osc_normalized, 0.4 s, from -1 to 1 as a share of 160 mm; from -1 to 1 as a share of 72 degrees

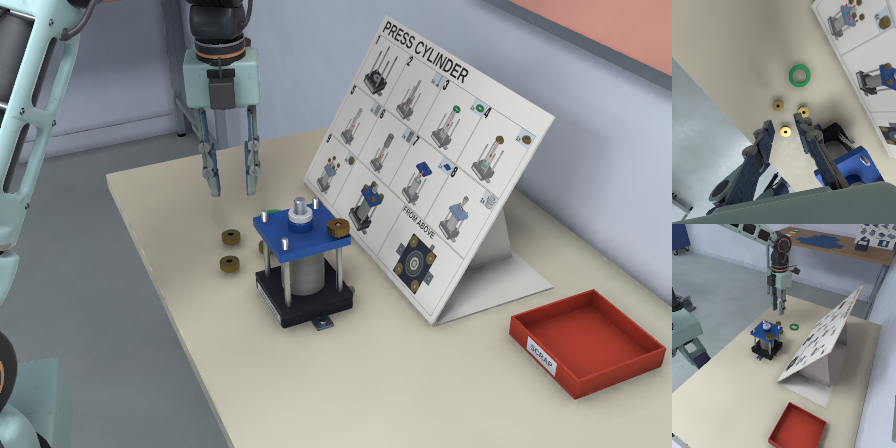R 322 445 915, 0 0 -100, 99 -13 0, 37. Base. Camera 256 -566 1474, 17 83 -54, 98 -21 -1

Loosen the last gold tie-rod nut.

[0.155, -0.238, 0.302, 0.005, -0.005, -0.600, 0.46, 0.000, 0.000, 0.000]
